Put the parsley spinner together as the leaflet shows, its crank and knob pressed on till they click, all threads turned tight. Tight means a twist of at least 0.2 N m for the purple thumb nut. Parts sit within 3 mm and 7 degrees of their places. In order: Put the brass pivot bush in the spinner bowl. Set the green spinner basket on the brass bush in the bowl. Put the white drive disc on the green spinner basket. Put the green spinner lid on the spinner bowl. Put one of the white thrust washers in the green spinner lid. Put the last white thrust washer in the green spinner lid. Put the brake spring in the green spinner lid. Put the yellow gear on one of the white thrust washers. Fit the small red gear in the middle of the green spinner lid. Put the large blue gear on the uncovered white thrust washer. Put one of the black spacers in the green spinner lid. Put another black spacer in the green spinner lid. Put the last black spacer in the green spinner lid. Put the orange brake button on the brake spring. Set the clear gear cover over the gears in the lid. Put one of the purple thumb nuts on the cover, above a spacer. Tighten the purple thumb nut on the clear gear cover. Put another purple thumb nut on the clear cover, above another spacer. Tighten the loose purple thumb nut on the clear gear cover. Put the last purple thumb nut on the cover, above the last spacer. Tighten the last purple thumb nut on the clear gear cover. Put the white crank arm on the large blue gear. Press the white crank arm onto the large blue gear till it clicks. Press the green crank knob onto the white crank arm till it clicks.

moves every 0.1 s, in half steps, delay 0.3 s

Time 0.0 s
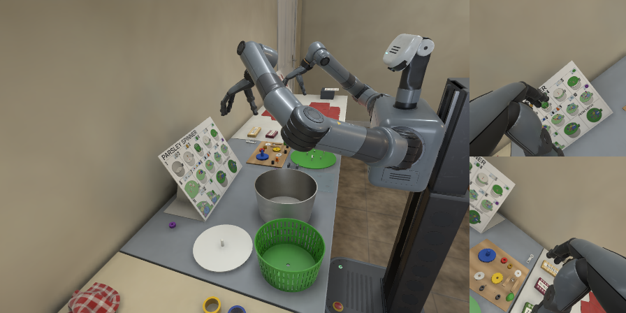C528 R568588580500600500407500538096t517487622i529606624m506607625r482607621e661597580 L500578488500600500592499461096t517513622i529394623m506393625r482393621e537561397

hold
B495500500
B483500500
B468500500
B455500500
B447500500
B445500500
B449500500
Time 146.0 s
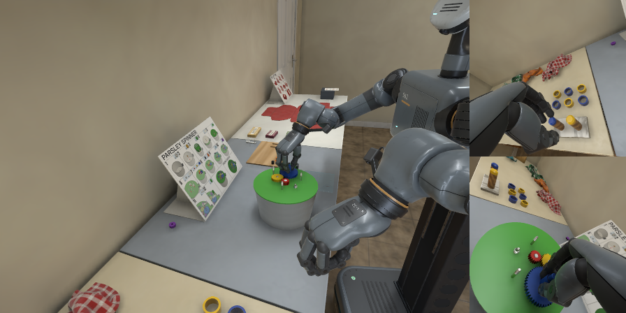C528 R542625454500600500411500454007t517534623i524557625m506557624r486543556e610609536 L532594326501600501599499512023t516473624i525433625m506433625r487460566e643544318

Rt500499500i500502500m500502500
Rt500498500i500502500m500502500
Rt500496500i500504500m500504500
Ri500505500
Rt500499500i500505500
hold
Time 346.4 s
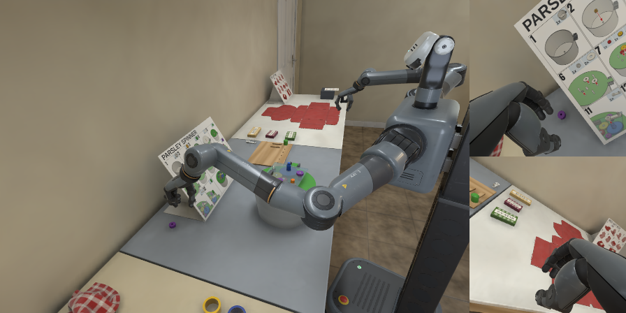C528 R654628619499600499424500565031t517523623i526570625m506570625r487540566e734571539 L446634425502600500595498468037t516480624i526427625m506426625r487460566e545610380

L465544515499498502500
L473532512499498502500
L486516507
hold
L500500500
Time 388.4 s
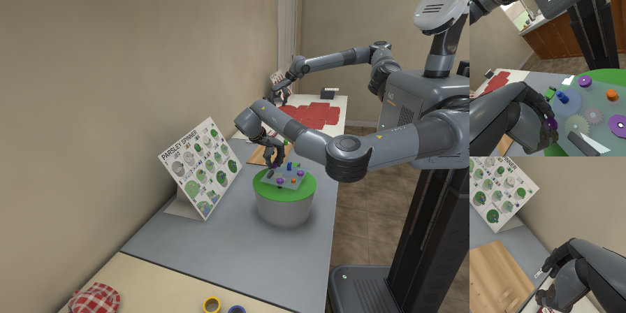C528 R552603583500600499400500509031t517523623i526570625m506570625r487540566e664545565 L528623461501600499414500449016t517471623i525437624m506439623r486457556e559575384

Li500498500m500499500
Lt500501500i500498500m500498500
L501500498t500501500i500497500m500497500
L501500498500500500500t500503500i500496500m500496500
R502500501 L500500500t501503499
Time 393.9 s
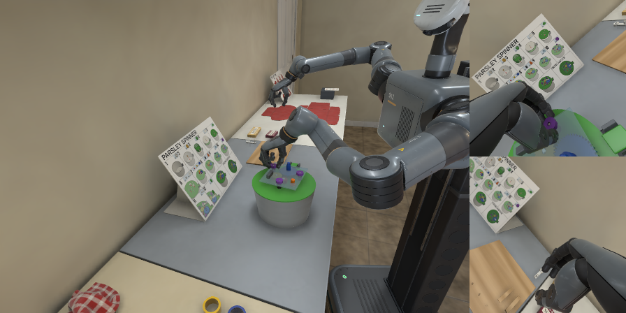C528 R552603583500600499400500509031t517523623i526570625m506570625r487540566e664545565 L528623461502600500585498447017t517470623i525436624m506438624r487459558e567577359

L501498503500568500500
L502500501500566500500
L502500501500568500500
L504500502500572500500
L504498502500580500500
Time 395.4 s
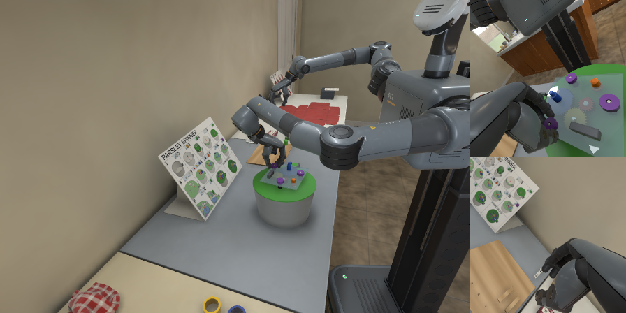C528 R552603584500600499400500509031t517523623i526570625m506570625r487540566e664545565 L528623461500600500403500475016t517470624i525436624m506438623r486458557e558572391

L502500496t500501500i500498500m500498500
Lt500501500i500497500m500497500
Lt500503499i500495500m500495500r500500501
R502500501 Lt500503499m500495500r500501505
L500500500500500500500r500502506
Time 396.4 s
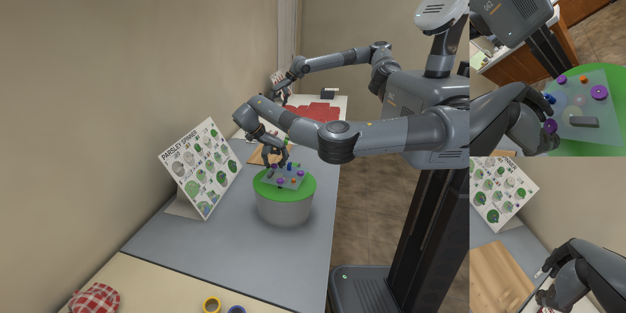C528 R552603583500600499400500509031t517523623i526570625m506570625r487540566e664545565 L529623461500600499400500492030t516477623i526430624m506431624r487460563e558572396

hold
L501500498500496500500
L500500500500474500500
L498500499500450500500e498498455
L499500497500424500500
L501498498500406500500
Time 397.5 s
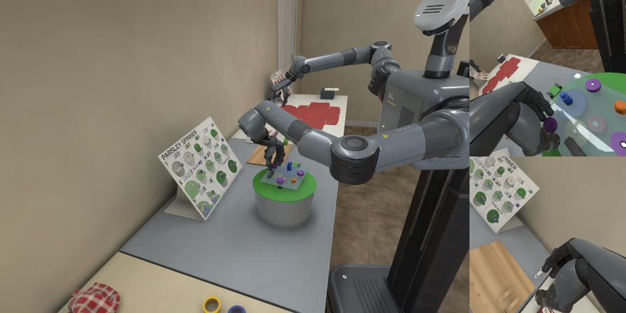C528 R552603583500600499400500509031t517523623i526570625m506570625r487540566e664546565 L528623461500600498439498421031t516477623i526430624m506430624r487460566e560573376

L500500500502426501500
L502500501502432501500
L502500501502434501500
L499500502502434501500
L500500500500432500500
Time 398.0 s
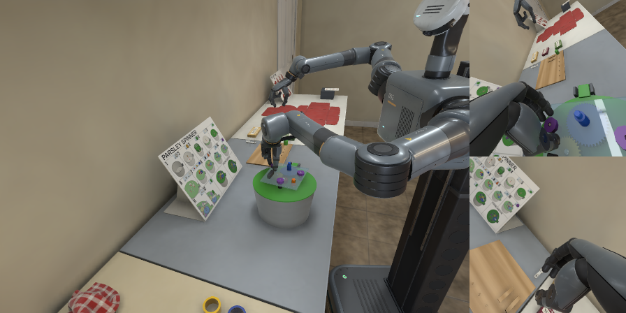C528 R552603583500600499400500509031t517523623i526570625m506570625r487540566e664546565 L528623461502600499512499401031t516477623i526430624m506430624r487460567e566570358

L500500500500426500500
L500500500500420500500
L498502499500412500500
L497502501500404500500e479522554
L498502499499400502500
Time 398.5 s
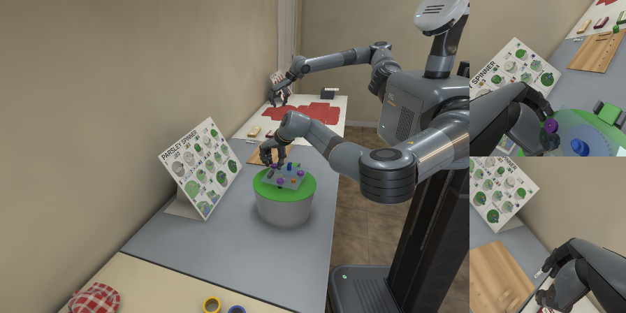C528 R552603583500600499400500509031t517523623i526570625m506570625r487540566e664546565 L528623461502600500571499429031t516477623i526430624m506430624r487460567e567571355

L498500499497400501500
L500500500497414501500e480516574
L502498501498434499500
L503500499498462499500t501499500
L501500498
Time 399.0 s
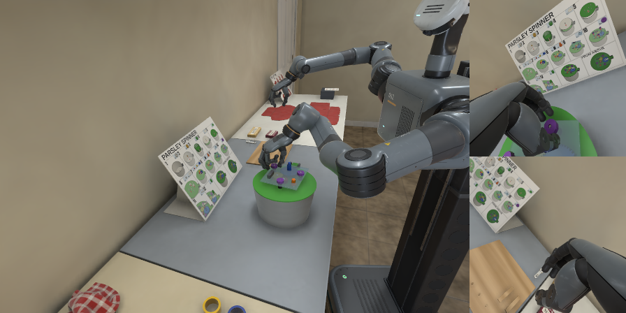C528 R552603583500600499400500509031t517523623i526570625m506570625r487540566e664545565 L528623461501600502599499511031t516477623i526430624m506430624r487460567e562578370

hold
Lt500498500i500502500m500502500
Lt500496500i500504500m500504500
Lt500501500
Li500504500m500504500
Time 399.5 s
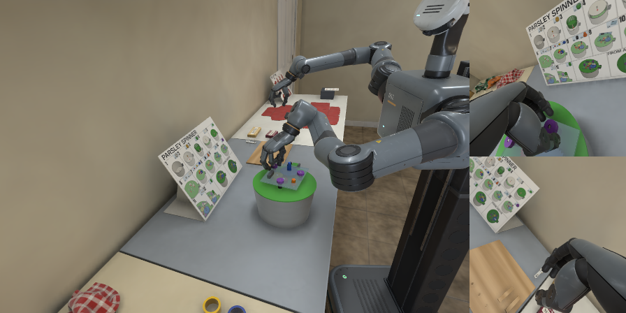C528 R552603583500600499400500509031t517523623i526570625m506570625r487540566e664546565 L528623461501600502594499534030t517477623i526430624m506430624r487460567e561580378

Li500504500m500504500
Lt500499500i500499500m500499500
Lt500493499i500501499m500501499r500500499
Lt500498500i500502500m500501500r500500501
Lt500497499i500501500m500501500r500500501
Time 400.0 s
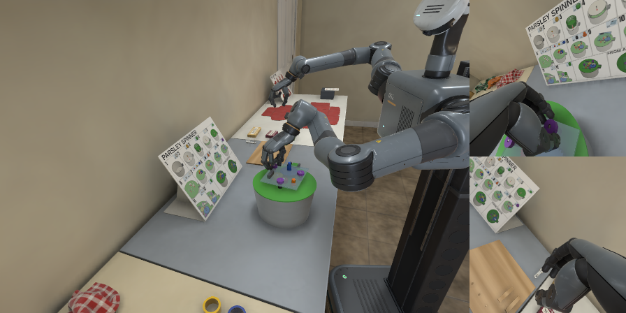C528 R552603583500600499400500509031t517523623i526570625m506570625r487540566e664546565 L528623461501600502594499533024t517477623i525436624m506436624r487460567e561580378

Lt501490498i500503499m500503499r500500498
Lt501486497i500505498m500505498
Lt500493499i500502500m500502500r500500497
L500500500500504500500t500493498i500503499m500503499r500500497
L500500500500526500500t501491498i500505499m500504499r500500497
L500500500500552500500t501490497r500500497
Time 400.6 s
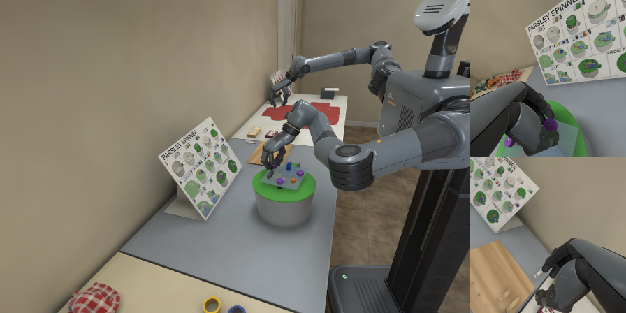C528 R552603583500600499400500509031t517523623i526570625m506570625r487540566e664546565 L528623461501600502594499533019t517472623i525437624m506437623r487460566e561580378

L500500500500576500500t501488497i499507498m500506498r500500497e513478436
L500500500500592500500t501487497m500507498
L500500500501600498500t501485496i499508498r500499497
L502500501503600499500t501482495i499509498m500508497e524474434
L502500501503592499500r500499498
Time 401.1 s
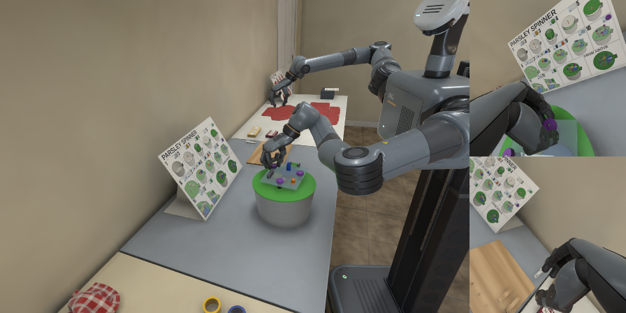C528 R552603583500600499400500509031t517523623i526570625m506570625r487540566e664545565 L528623461501600501600499498017t517472623i525438624m506437624r487460560e562577369

L502500501502586501500i499509497r500499499
L500500500503578499500r500499499
L500500500501572498500
L500498500500566500500
L502500501500564500500
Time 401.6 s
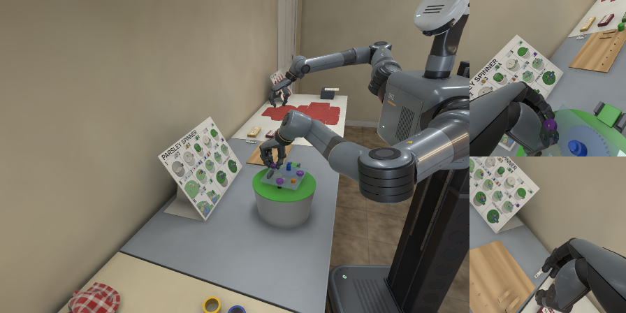C528 R552603583500600499400500509031t517523623i526570625m506570625r487540566e664546565 L528623462501600500562499421017t517471623i525438624m506438624r487458557e567570355

L500500500501566498500
L500500500499570497500
L502500501498578499500
L502500501500586500500
L503500499499592497500
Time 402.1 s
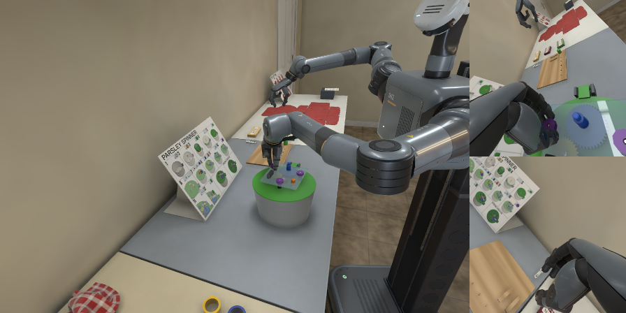C528 R552603583500600499400500509031t517523623i526570625m506570625r487540566e664546565 L528623461501600500502500400017t517471623i525439624m506438624r486458557e565568358

L503500499499598497500e477504593
L503500499498604499500
L503500499498602499500
L503498499498586499500
L503498499498566499500t501486496i500506498m500506497e500488565
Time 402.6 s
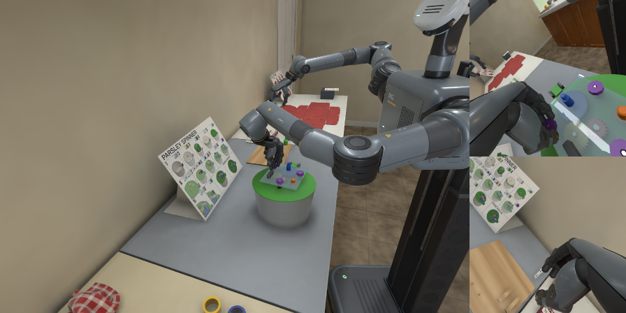C528 R552603583500600499400500509031t517523623i526570625m506570625r487540566e664545565 L528623461500600499429500430016t517471623i525439624m506438624r486458557e560572376

L503498499496536500500t500495499i500502499m500502499
L503498499497514501500t500501500i500499500m500499500
Lt500501500i500499500m500499500
Lt500501500i500498500m500498500
Lt500502500i500498500m500498500
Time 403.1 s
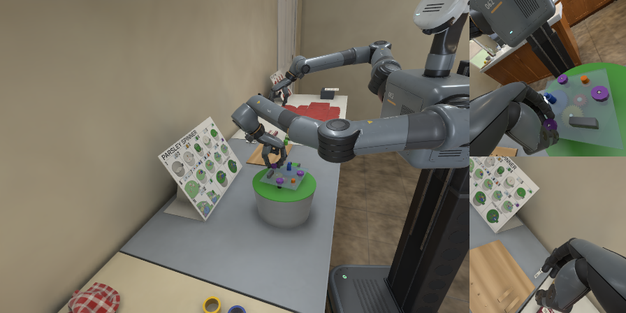C528 R552603584500600499400500509031t517523623i526570625m506570625r487540566e664545565 L528623461500600499400500491017t517472623i525438624m506437624r486458557e558570395

Lt500504500i500496500m500496500
Lm500497500
Lt500501500i500496500m500497500r500501503
Lm500498500r500501505
Lr500501505
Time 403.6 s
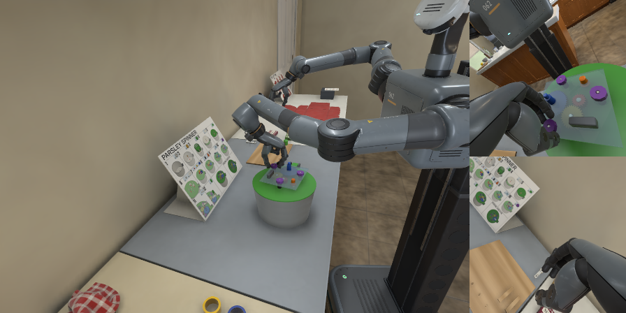C528 R552603583500600499400500509031t517523623i526570625m506570625r487540566e664545565 L528623461500600499400500492023t517475623i525435624m506435624r486458557e558570396

Li500499500m500499500r500501506
Lr500501505
hold
Lr500500502
L500500500500496500500
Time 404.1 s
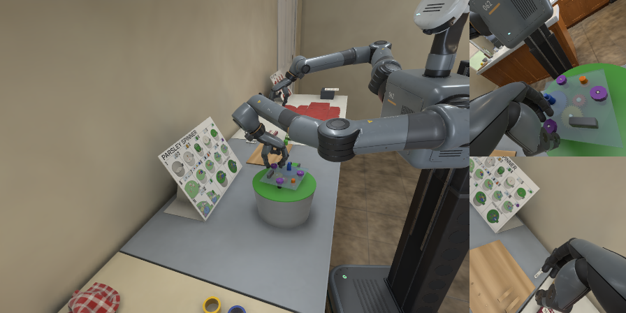C528 R552603583500600499400500509031t517523623i526570625m506570625r487540566e664545565 L528623461500600499400500492029t517476623i526431624m506431624r487459562e558570396

L499500502498474499500
L499500502498450499500
L500500500500428500500e500502430
L500500500502410501500
L500498500502402501500
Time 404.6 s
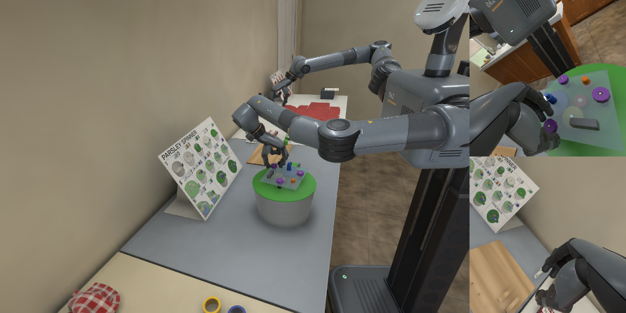C528 R552603584500600499400500509031t517523623i526570625m506570625r487540566e664545565 L528623461500600498401500484029t517476623i526430624m506430624r487460567e558570394

L500498500502402501500
L500498500502408501500e522490414
L502498501502414501500
L502500501502420501500
L500502500502428501500e517474455
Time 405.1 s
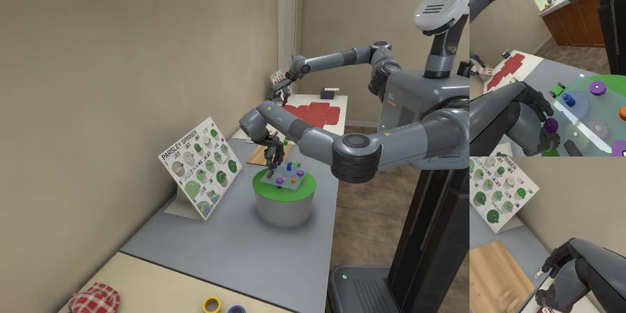C528 R552603583500600499400500509031t517523623i526570625m506570625r487540566e664546565 L528623462501600498444499417029t517476623i526430624m506430624r487460567e561572372

Re500500500 L500500500503434499500
Re500494500 L500498500502438501500e513488475
L500498500502440501500
L500502500500438500500
L500502500500434500500
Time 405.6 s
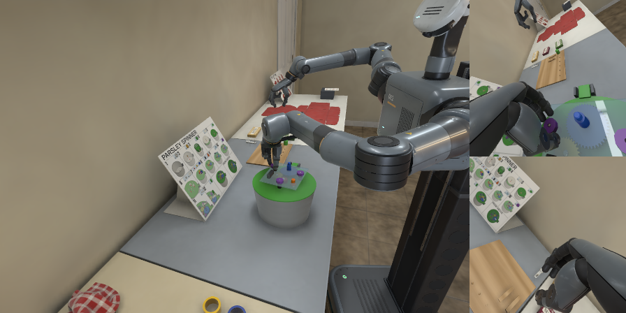C528 R552603583500600499400500509031t517523623i526570625m506570625r487540566e664546565 L528623462502600499513499401029t517476623i526430624m506430624r487460567e566565358

L500502500500430500500
L500502500500422500500
L497500501500412500500
L497500501499408502500e478518549
L498500499499406502500
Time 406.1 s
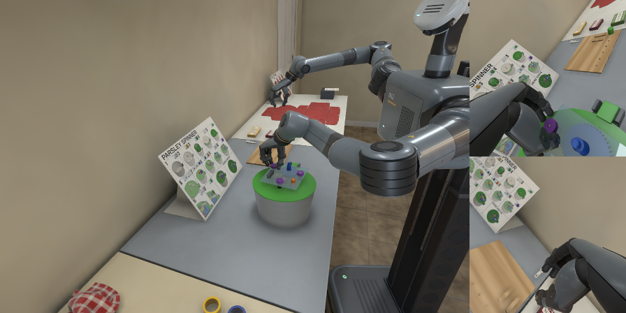C528 R552603583500600499400500509031t517523623i526570625m506570625r487540566e664545565 L528623462502600500567498426029t517476623i526430624m506430624r487460567e567568356

L500500500497418501500
L500500500498438499500
L501500498498466499500
L501500498497488501500
hold
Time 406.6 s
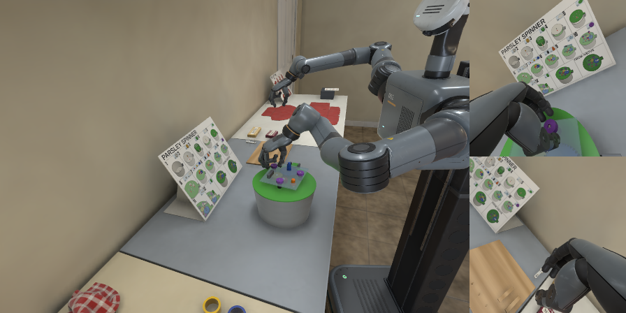C528 R552603583500600499400500509031t517523623i526570625m506570625r487540566e664546565 L528623462501600502600499492029t517476623i526430624m506430624r487460567e562574369

Lt500498500i500501500m500502500
Lt500492500i499507500m500507500
Lt500489500i499510500m500511500
Lt500499500i500503500m500501500
Lt501489497i500501499m500502498r500500499
